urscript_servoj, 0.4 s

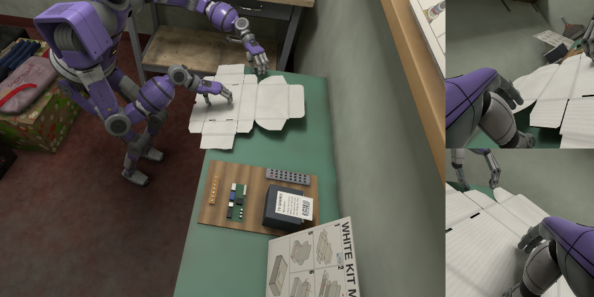R joints 49 14 -46 120 -6 -71 32, 490 43 786, 32 13 -94, 87 34 35, 73, tips 15 3 125, 21 91 126, 4 90 125, -12 92 122. L joints 54 60 -31 89 127 -30 -71, 585 264 813, 43 -40 -81, -60 55 -58, 51, tips 15 -14 124, 21 -80 125, 4 -80 125, -12 -80 122. Torso joints 341. Base. Camera 792 -788 1674, -18 56 -81, 93 37 5
servoj([0.8515, 0.2392, -0.8101, 2.0955, -0.1103, -1.2330, 0.5663]) # right
rq_move(62) # right
set_thumb([0.015, 0.003, 0.125]) # right
set_index([0.021, 0.091, 0.126]) # right
set_middle([0.004, 0.090, 0.125]) # right
set_ring([-0.012, 0.092, 0.122]) # right
servoj([0.9427, 1.0428, -0.5416, 1.5547, 2.2224, -0.5226, -1.2387]) # left
rq_move(121) # left
set_thumb([0.015, -0.014, 0.124]) # left
set_index([0.021, -0.080, 0.125]) # left
set_middle([0.004, -0.080, 0.125]) # left
set_ring([-0.012, -0.080, 0.122]) # left
set_torso([0.341])
set_base([0.000, 0.000, 0.0000])

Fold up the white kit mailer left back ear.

servoj([0.8496, 0.2410, -0.8104, 2.0931, -0.1119, -1.2298, 0.5668]) # right
rq_move(54) # right
set_thumb([0.016, 0.000, 0.125]) # right
set_ring([-0.012, 0.091, 0.122]) # right
servoj([0.9033, 0.9438, -0.4538, 1.4371, 2.2890, -0.6666, -1.4205]) # left
rq_move(118) # left
set_ring([-0.012, -0.081, 0.122]) # left
